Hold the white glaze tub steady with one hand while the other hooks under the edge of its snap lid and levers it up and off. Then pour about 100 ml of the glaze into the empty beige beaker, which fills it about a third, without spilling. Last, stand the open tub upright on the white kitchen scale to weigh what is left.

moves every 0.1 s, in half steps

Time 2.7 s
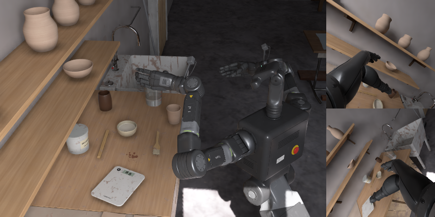C532 R575701662408518466470520593096t515488623i521606624m504606625r487607622l472604602e659729712 L486669604462522590591526532096t515512623i521394624m504394625r487393622l472396602e520707503

R501500502 L501498502
R500506504 L500506504
R500520504e495520504 L498520505e488526508
R498540505e490538507 L497540508e482548513
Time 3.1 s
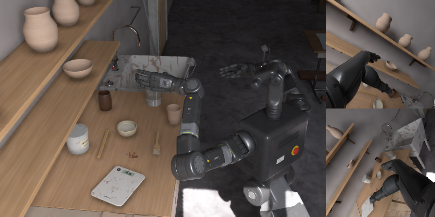C532 R575703663408518466470520593096t515488623i521606624m504606625r487607622l472604602e659730712 L486671604462522590591526532096t515512623i521394624m504394625r487393622l472396602e519709504

R498554505497500499500e489548509 L497554508497500499500e478564514
R498552505e491546509 L498552505e482564513
R501546502500500500500e489540509 L501546502500500500500e483562512
R502532499e484530509 L504532500e491550509
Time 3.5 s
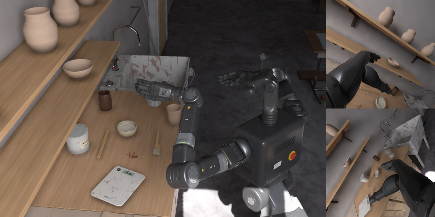C532 R575714663408519466470521593096t515488623i521606624m504606625r487607622l472604602e657740714 L486683605462523590591526532096t515512623i521394624m504394625r487393622l472396602e515722506

R504516498e485514506 L505512498e499532507
R504502498 L505500498e501512502
Le500502500
hold
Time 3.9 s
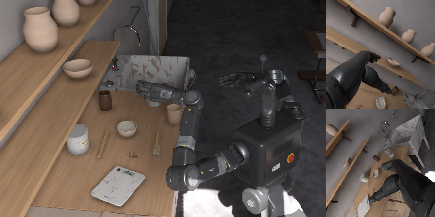C532 R575715662408518466470521593096t515488623i521606624m504606625r487607622l472604602e655741715 L486683604462523590591526532096t515512623i521394624m504394625r487393622l472396602e515726507

R502502504500500500500 L501502502500500500500
hold
L500500504
R499502498498498501500
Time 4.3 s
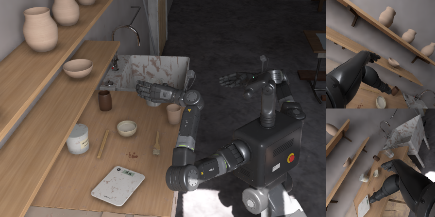C532 R575715663408518466470521593096t515488623i521606624m504606625r487607622l472604602e656741715 L486684604462523590591526532096t515512623i521394624m504394625r487393622l472396602e515726507

R496506491493494499500
R494510481488490499500e502500499
R490512472483486497500e502496499
R488516464478482495500e502496499
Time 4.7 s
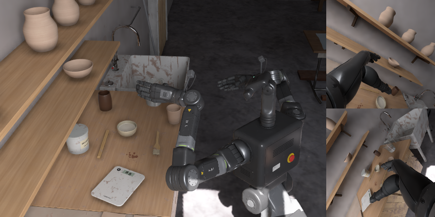C532 R573717657411516458464530588096t515488623i521606624m504606625r487607622l472604602e655741715 L486684604462523590591526532096t515512623i521394624m504394625r487393622l472396602e515726507

R488522453470478491500e500498500
R489522446460476489500e501494497
R490522439455474487500e502494499
R494524433447472484500e503500501
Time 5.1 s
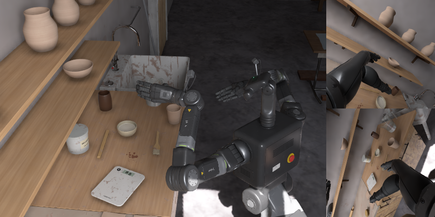C532 R571722645421508440453555569096t515488623i521606624m504606625r487607622l472604602e655740715 L486684604462523590591526532096t515512623i521394624m504394625r487393622l472396602e515726507

R499520428438472479500e503500503
R504516426428472475500e506498499
R507508427422474471500e507498501
R508498433416476467500e502500499
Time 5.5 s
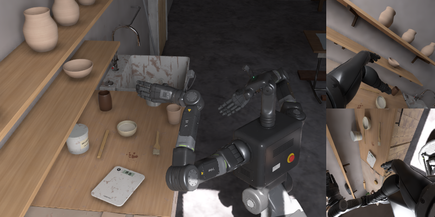C532 R572724629433486427457588523096t515488623i521606624m504606625r487607622l472604602e656739714 L486684604462523590591526532096t515512623i521394624m504394625r487393622l472396602e515726507

R508488439409480462500e499498498
R506478449403484458500e502498499
R501468462398488453500e504496500
R493458479394490449500e504494498
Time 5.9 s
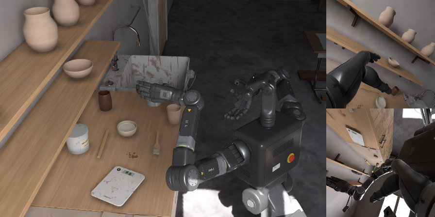C532 R572718619431460440487589456096t515488623i521606624m504606625r487607622l472604602e656738714 L486684604462523590591526532096t515512623i521394624m504394625r487393622l472396602e515726507

R483454497391494448500e499498498
R472452517389500447500
R462456537386502446500
R451464557386506445500
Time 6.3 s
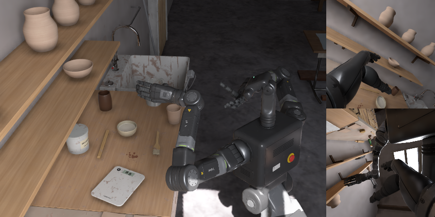C532 R567709623416454471509541409096t515488623i521606624m504606625r487607622l472604602e656737714 L486684604462523590591526532096t515512623i521394624m504394625r487393622l472396602e515726507

R444476575388510449500
R441488590391516452500
R441504603393520456500e504498500
R444518610397524460500e502496499
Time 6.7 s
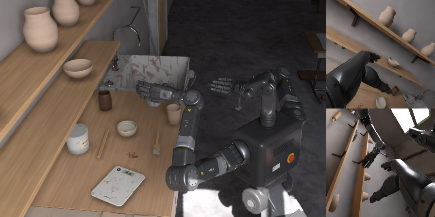C532 R552708644402483511498455411096t515488623i521606624m504606625r487607622l472604602e657737714 L486684604462523590591526532096t515512623i521394624m504394625r487393622l472396602e515726507

R449534617401528465500e502496499
R460546616410530470500e504498500
R470554616416534474500e501496497
R481562611425536479500e504494498
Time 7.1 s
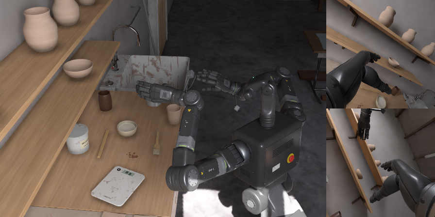C532 R544720668407517532470415457096t515488623i521606624m504606625r487607622l472604602e658737714 L486684604462523590591526532096t515512623i521394624m504394625r487393622l472396602e515727507

R492564604431538482500e504494500
R500564594439536486500e501492497
R506562583449534488500e499496498
R509554570458532490500e501498502
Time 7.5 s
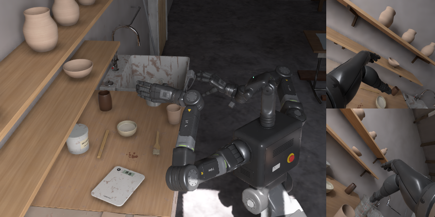C532 R545734686419541541456410503096t515488623i521606624m504606625r487607622l472604602e659736714 L486684604462523590591526532096t515512623i521394624m504394625r487393622l472396602e515726507

R513550560465528491500e499494498
R514540546473524492500e500496500
R514530536481518496500e499496498
R511520524488512497500
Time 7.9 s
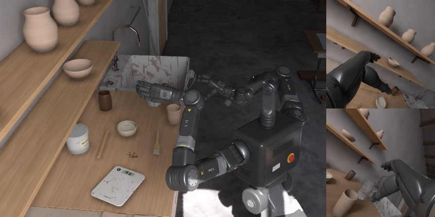C532 R547742695427552545455414526096t515488623i521606624m504606625r487607622l472604602e659736714 L486684604462523590591526532096t515512623i521394624m504394625r487393622l472396602e515726507

R506510513493508499500
hold
hold
R503498501
hold
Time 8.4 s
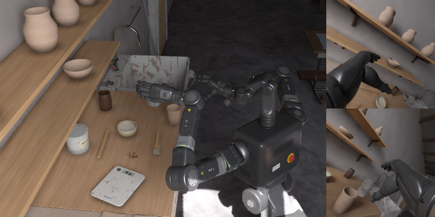C532 R548743696428553545455415529096t515488623i521606624m504606625r487607622l472604602e658736714 L486684604462523590591526532096t515512623i521394624m504394625r487393622l472396602e515726507

hold
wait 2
R502498504
hold
hold
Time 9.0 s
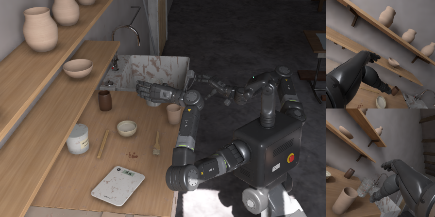C532 R548743696428553545455415528096t515488623i521606624m504606625r487607622l472604602e659736714 L486684604462523590591526532096t515512623i521394624m504394625r487393622l472396602e515726507

R503498501
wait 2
Lt500502499i500497498m500499499
Lt500509496i500489495m500493497r500497498l500499499
Lt500517491i500481488m500485491r500489494l499493495
Lt498519487i500480486m500483489r500485491l499489492
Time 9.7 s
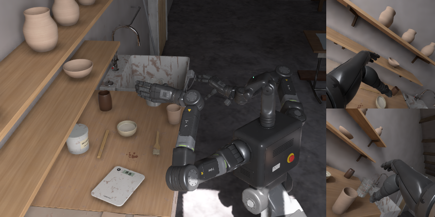C532 R548743696428553545455415528096t515488623i521606624m504606625r487607622l472604602e659735714 L486684604462523590591526532096t515518621i521389622m504389623r487391620l472396602e515726507

Lt500515488i500489490m500484487r500484489l498482484
Lt500508492i500492492m500489491
Lt500503496r500494494l499492492
Lm500498498r500495495
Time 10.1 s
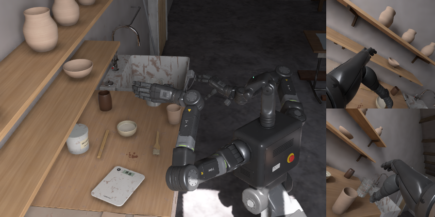C532 R548743696428553545455415528096t515488623i521606624m504606625r487607622l472604602e659735714 L486684604462523590591526532096t515536607i521371608m504370609r487373608l471380589e515726507

Lt500501499r500496496l499496496
Rt500498500i500503499m500501500 Ll499496496
Rt500491496i500511495m500507497r500504498l500501499
Rt500484491i500516491m500511493r500511494l499507496
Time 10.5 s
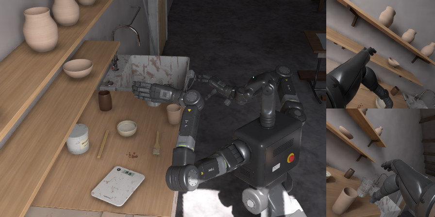C532 R548743696428553545455415528096t515485622i521609623m504608625r487608621l472604602e659735714 L486684604462523590591526532096t515536606i521370607m504370608r487369604l469376584e515726507

Rt501480486i500519485m500519486r500515490l499511492
Rt502484487i500515488m500514489r500515489l498518484
Rt501491492i500510490m500511491
Rt497497497i500504495m500506495r500508493l499508492
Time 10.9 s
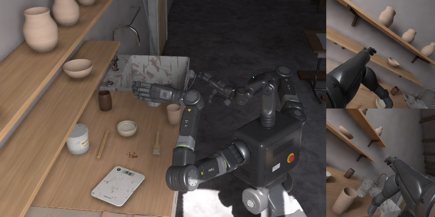C532 R548743696428553545455415528096t517464607i521629609m504627611r487625609l471619591e659735714 L486684604462523590591526532096t515536606i521370607m504370608r487369604l469375583e515726507

Rt499499499r500506495
Rl499504495
Rl499503496 L500502500
L497508499497498499500
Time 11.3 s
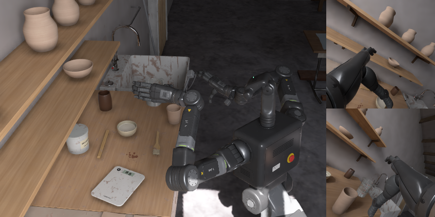C532 R548743696428553545455415528096t515464607i521630607m504630608r487631605l470623586e659735714 L486684604462523590591526532096t515536606i521370607m504370608r487369604l469375583e515727507

L491518495495494498500
L486528493492490497500
L478540490489486494500
L473552488485482491500
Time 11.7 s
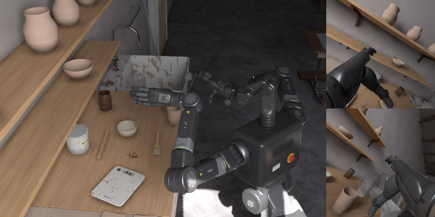C532 R548743696428553545455415528096t516464607i521630607m504630608r487631605l470623586e659735714 L483689602458527587590525536096t515536606i521370607m504370608r487369604l469375583e513729508

L467564484483480490500
L461574480480476489500
L453582477477474488500
L449586479476474486500e485524505
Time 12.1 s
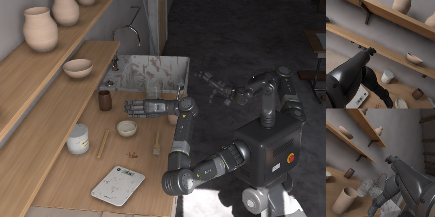C532 R548743696428553545455415528096t516464607i521630607m504630608r487631605l470623586e659735714 L475703598448541575586524546096t515536606i521370607m504370608r487369604l469375583e510733509

L443582479483478486500e480536509
L438578484486482484500e492528497
L433572486495488483500e509516485
L428564486501494482500e523504477
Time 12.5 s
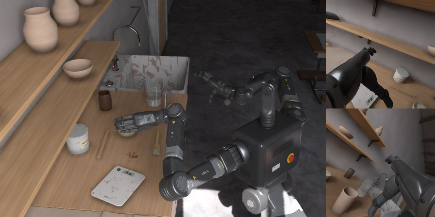C532 R548743696428553545455415529096t516464607i521630607m504630608r487631605l470623586e659736714 L461723594444555562581520555096t515536606i521370607m504370608r487369604l469375583e509739508

L421556489509502481500e526500475
L413550492513506481500
L407544498522512480500
L404538501526516480500
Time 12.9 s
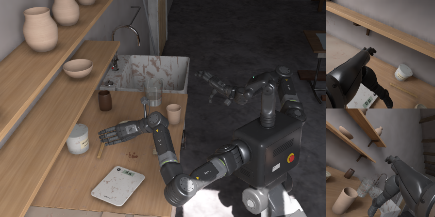C532 R548743696428553545455415528096t516464607i521630607m504630608r487631605l470623586e659735714 L446733592453557567584506554096t515536606i521370607m504370608r487369604l469375583e513739505

L402534502530516480500
L403534504530516480500
L406536511530516484500
L410538520526514490500
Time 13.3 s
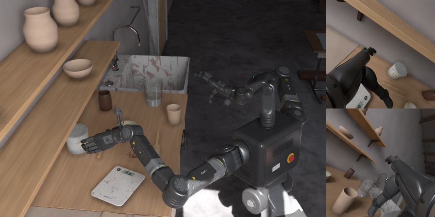C532 R548743696428553545455415528096t516464607i521630607m504630608r487631605l470623586e659735714 L424741593471546584590481540096t515536606i521370607m504370608r487369604l469375583e509743507

L415540531525512498500
L422542541523508503500
L429544551520504511500
L432548563518502516500
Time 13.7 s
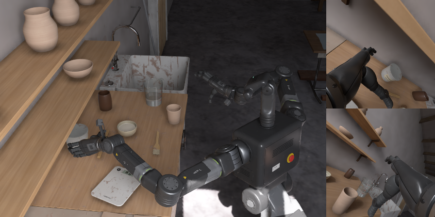C532 R548743696428553545455415528096t516464607i521630607m504630608r487631605l470623586e659735714 L410749600477533592592476532096t515536606i521370607m504370608r487369604l469375583e501750516

L439548571516498521500
L447548574514496527500
L457542571512496527500
L463536565511496524500
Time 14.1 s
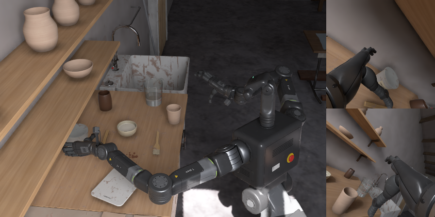C532 R548743697428553545455415529096t516464607i521630607m504630608r487631605l470623586e659736714 L396760615472519594595489530096t515536606i521370607m504370608r487369604l469375583e493759528

L471526552509496520500
L478522540507496516500
L484514529505496511500
L490508517503496507500
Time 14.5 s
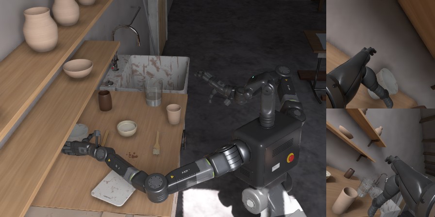C532 R548743697428553545455415529096t516464607i521630607m504630608r487631605l470623586e659735714 L391765624469512594595499532096t515536606i521370607m504370608r487369604l469375583e490769538

L497500508
L501500502
hold
hold
hold
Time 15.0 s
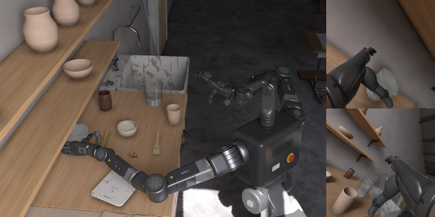C532 R548743697428553545455415529096t516464607i521630607m504630608r487631605l470623586e659735714 L390766625467510594594500533096t515536606i521370607m504370608r487369604l469375583e490771540

hold
L504494500
L506492499
L506492499
hold
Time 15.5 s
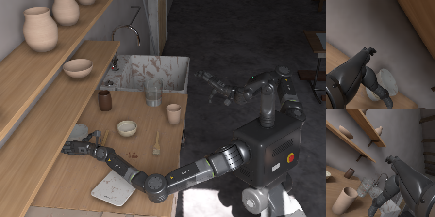C532 R548743697428553545455415529096t516464607i521630607m504630608r487631605l470623586e659735714 L391765625467510594594500533096t515536606i521370607m504370608r487369604l469375583e490771540

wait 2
L502502505
L500508515
L497518528500502500500
L494526540
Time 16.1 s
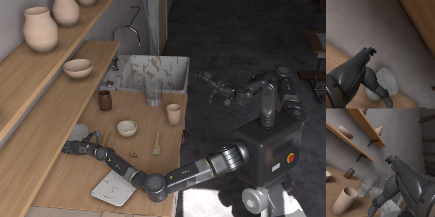C532 R548743696428553545455415529096t516464607i521630607m504630608r487631605l470623586e659735714 L390767628468510594595500532096t515536606i521370607m504370608r487369604l469375583e489772543

L492536552502502499500
L491542559502502499500
L492542556500502500500
L491540550500502500500
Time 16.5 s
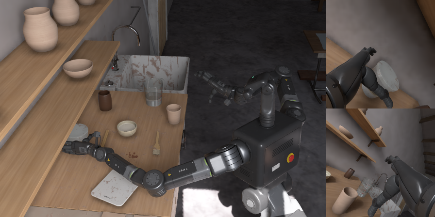C532 R548743697428553545455415529096t516464607i521630607m504630608r487631605l470623586e659735714 L388776639470510595595500530096t515536606i521370607m504370608r487369604l469375583e488777555

L494538540
L495534533
L494528527
L493520525
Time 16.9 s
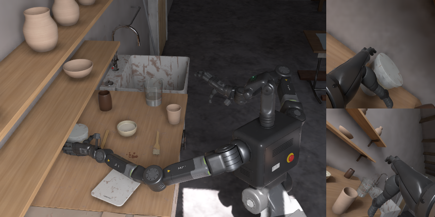C532 R548743697428553545455415529096t516464607i521630607m504630608r487631605l470623586e659735714 L386784647470510595595500530096t515536606i521370607m504370608r487369604l469375583e488779565

L494514527
L494506527
L495502522
L497498519
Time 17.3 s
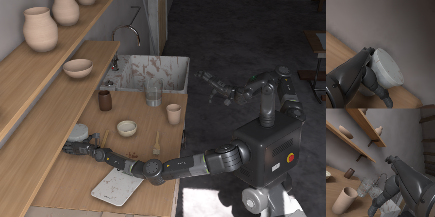C532 R548743697428553545455415529096t516464607i521630607m504630608r487631605l470623586e659735714 L384787652470510595595500530096t515536606i521370607m504370608r487369604l469375583e488777573

L499496513
L501496508
Lt501500500
L503496501
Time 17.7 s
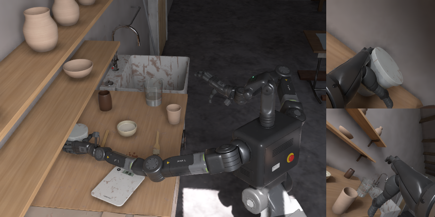C532 R548743697428553545455415529096t516464607i521630607m504630608r487631605l470623586e659735714 L384787654470510595595500530096t515537606i521370607m504370608r487369604l469375583e488776576

hold
hold
hold
Lt486495504i502505505m500504506r498504506l496507508
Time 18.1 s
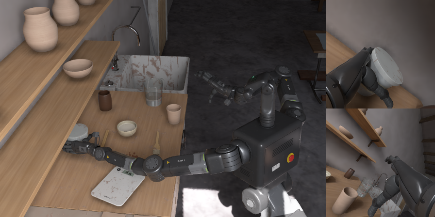C532 R548743697428553545455415529096t516464607i521630607m504630608r487631605l470623586e659735714 L383787654470510595595500530096t515536606i521370607m504370608r487369604l469375583e488776576

Lm500507506r499509507l497504506
Lt487495504i502513508m499511506r498514508l498504505
Lt490495502i502513507m498511506r498515507l500510509
Li504512506m498514504r495515506l495512510
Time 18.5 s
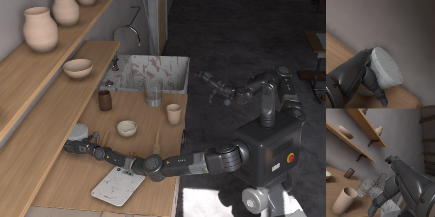C532 R548743697428553545455415529096t516464607i521630607m504630608r487631605l470623586e659735714 L383787654470510595595499530096t500531611i523380614m503379615r485381612l466380590e488776576

L503496501t496494503i505515506m500515504r496516505l495513509
Lt499485508i507516505m500515503r498516504l496514508
Lt502478509i506516504m501515501r498516503l497514507
Lt503478508i505516504m500515502r497516503l497514506
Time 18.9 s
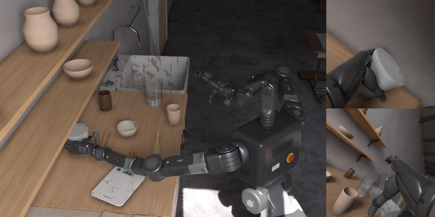C532 R548743697428553545455415529096t516464607i521630607m504630608r487631605l470623586e659735714 L383787654470510595595500530096t497521617i529390619m502392619r482393618l461397602e488776576

Lt504466508l497515505
Lt502468508i502516503l497515505
Lt500468507i502515503l497515505
Lt498468507m501513500r500512501l497515504
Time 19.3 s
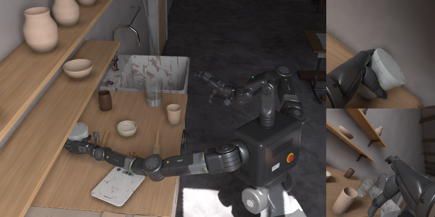C532 R548743697428553545455415529096t516464607i521630607m504630608r487631605l470623586e659735714 L383787654470510595595501530096t501519618i530391619m502393620r479396619l458401604e488776576

Rt500505505i500495505m500494505r500494505l502494506 Lt497468507l497515504
Rt500511509i500489509m500489509r500489509l502489511 L507494501t496468507i502516504
Rt500512509i500488510m500488510r500488510l501488511 L507490501t495467507m502512500r501512501
Rt500510507i500488509m500488509r500488509l500489509 L506486499t495465507r501511501l498514504
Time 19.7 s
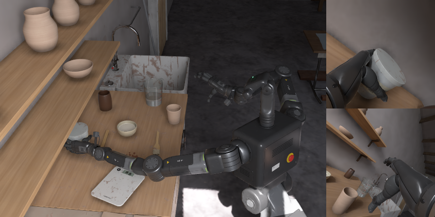C532 R548743697428553545455415529096t515473614i521620615m504621616r487621613l472612597e659735714 L383787654470510595595501530096t500523616i529391619m501394620r479396618l457402604e488776576

Rt500506504i500488508m500488508r500488508l500491506 L506476499502502499500
Rt500504502i500487507m500487506r500487506 L506462499502504499500
Rt500503502i500493504m500494503r500494503 L510450498501506502500
Rt500505502i500495502m500495501r500495501 L523442498501508502500
